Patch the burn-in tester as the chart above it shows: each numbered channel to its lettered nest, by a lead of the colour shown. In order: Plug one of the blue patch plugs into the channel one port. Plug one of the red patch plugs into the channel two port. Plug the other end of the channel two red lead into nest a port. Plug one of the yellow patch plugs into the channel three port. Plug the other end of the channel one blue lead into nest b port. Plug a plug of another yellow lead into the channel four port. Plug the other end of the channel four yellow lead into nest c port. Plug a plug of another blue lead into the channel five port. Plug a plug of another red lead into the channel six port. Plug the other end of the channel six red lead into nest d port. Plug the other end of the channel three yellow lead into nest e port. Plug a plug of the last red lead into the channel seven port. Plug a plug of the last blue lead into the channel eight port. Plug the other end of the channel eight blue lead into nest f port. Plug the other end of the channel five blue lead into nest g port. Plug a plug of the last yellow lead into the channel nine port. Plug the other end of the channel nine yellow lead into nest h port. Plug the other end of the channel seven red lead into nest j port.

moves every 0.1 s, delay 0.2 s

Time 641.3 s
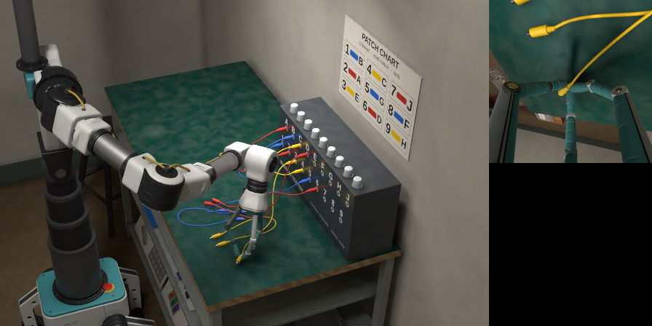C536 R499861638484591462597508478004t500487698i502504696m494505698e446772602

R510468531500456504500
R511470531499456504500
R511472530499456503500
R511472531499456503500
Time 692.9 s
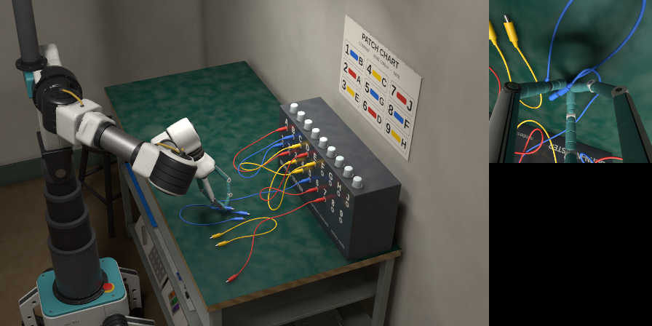C536 R483866693540591493501507600005t500486698i503505697m494505698e454770612

R492499496499527500500e510504517
R491499496499531500500e511503518
R491498495499532500500e510503518
R491498495499532500500e509503517
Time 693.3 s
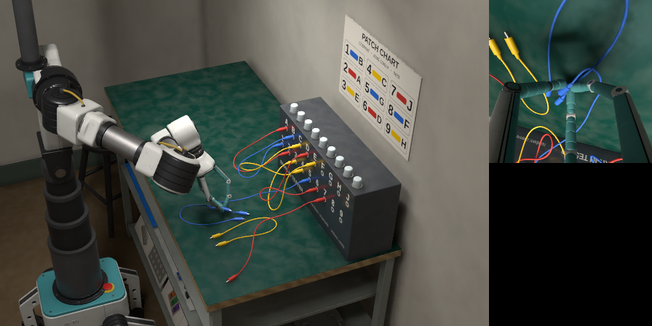C536 R481866692537591484524507597005t500486698i503505697m494505698e457771617

R491498495499532500500
R490498496499532500500
R490499498500532500500
R490499500500532499500
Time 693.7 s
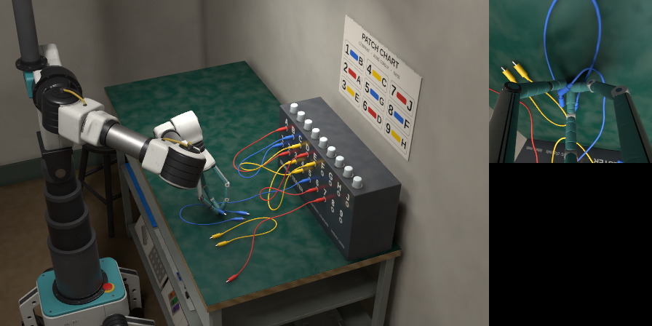C536 R478865689529591472556507583005t500486698i503505697m494505698e460772623

R489500501499532500500
R489500502499532500500
R488500502499532500500e504503509
R488501502500532500500
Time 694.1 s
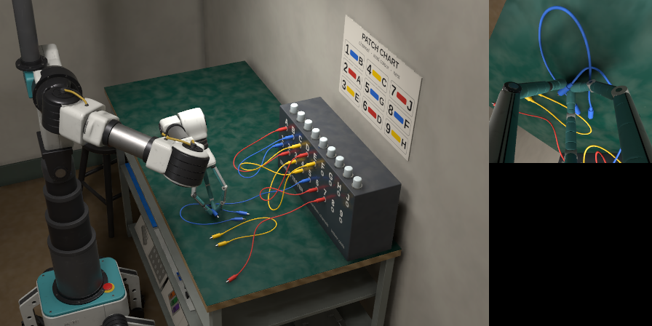C536 R475866688518591463581507558005t500486698i503505697m494505698e462775627

R489502501500532499500
R491507501500528500500
R494512501500522500500
R496511501500514500500
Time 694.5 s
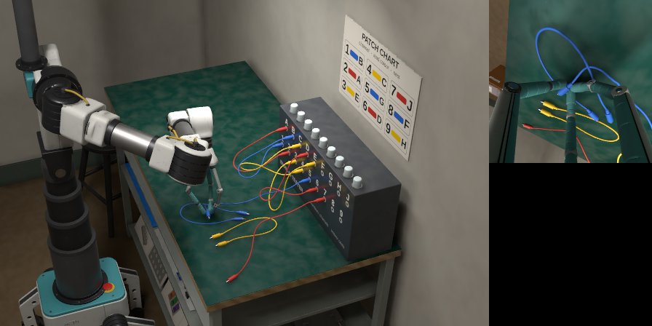C536 R470867688503591459597507523005t500486698i503505697m494505698e463776630

hold
hold
hold
hold
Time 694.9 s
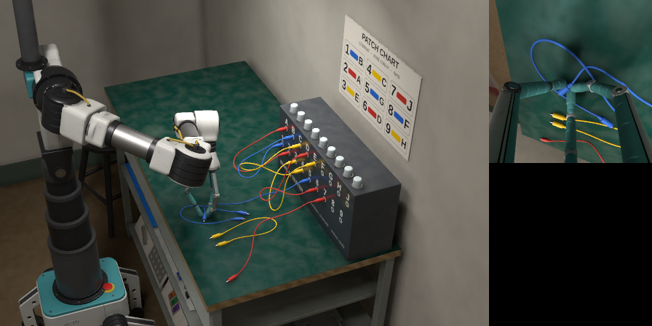C536 R469870688498591459599507512005t500486698i503505697m494505698e463778630

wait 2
Rt500506498i495496498m507495497
Rt500499500i500500501m500500501
Ri501500500m499500500
Rt500499500i502501500m499501499
Rt500499500i503501500m499501499
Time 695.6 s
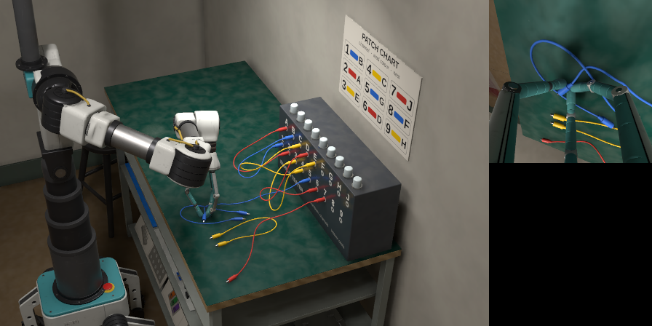C536 R469870688498591459599507511008t500484699i503505697m492506699e463778630

Rt500498500i503501500m498501500
Rt500493501i512505502m492504501
Rt500492501i516506503m492504501
Rt500492501i518507504m493503501
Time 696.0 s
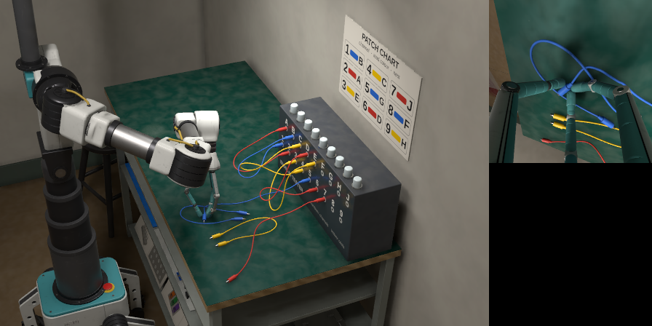C536 R469870688498591459599507511011t500483699i504506696m491507699e463778630

Rt500498500i519507505m497501500
Rt500503500i520507505
Rt500505500i521508506
Ri522508506
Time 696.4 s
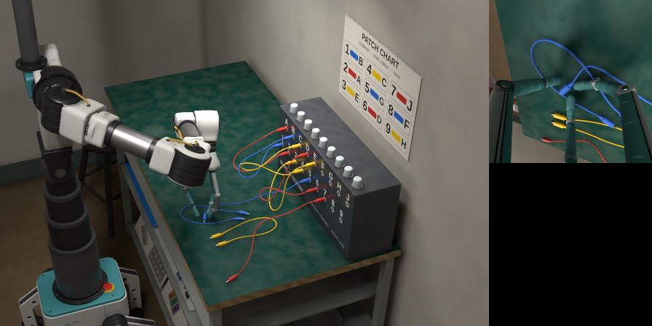C536 R469869688498591459599507511026t500475700i510508696m483510699e463778630

Rt500501500i523508506
Ri524509507
Ri525510507
Ri526510507
R498498501i527510507
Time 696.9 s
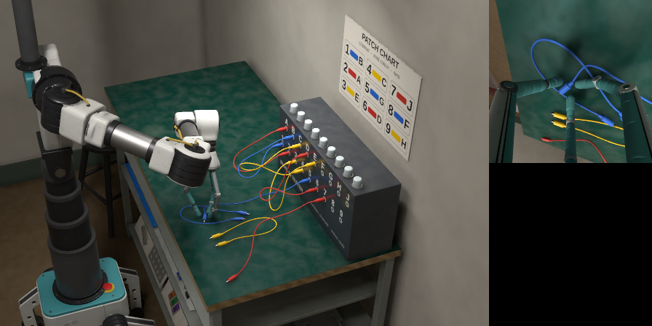C536 R469869688498591459599507511024t500479700i512508697m482510699e463777630

R498490501i527511507
R500481501500495500500i528511507
R503473502500487500500
R507472503500478500500e501483496
